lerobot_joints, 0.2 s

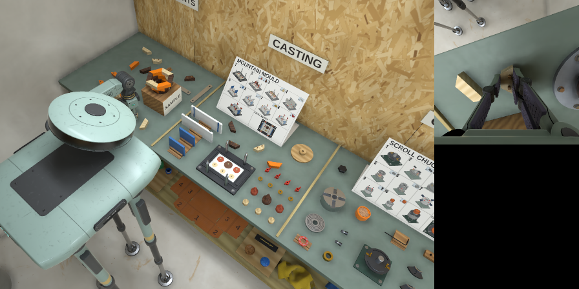R joints -112 104 82 116 74 91 -168, 489 339 25, 0 0 -100, 29 96 0, 22. Torso joints 605. Base. Camera -159 -649 1318, 49 33 -81, 62 -78 5
{"j1.pos": -112.1, "j2.pos": 104.2, "j3.pos": 82.1, "j4.pos": 115.7, "j5.pos": 73.8, "j6.pos": 90.7, "j7.pos": -167.7, "grip.pos": 18, "t1.pos": 604.9, "forward.pos": 0.0, "left.pos": 0.0, "turn_left.pos": 0.0}

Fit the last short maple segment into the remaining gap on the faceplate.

{"j1.pos": -111.8, "j2.pos": 105.7, "j3.pos": 79.6, "j4.pos": 113.8, "j5.pos": 71.5, "j6.pos": 92.8, "j7.pos": -166.3, "grip.pos": 10, "t1.pos": 605.3, "forward.pos": 0.0, "left.pos": 0.0, "turn_left.pos": 0.0}
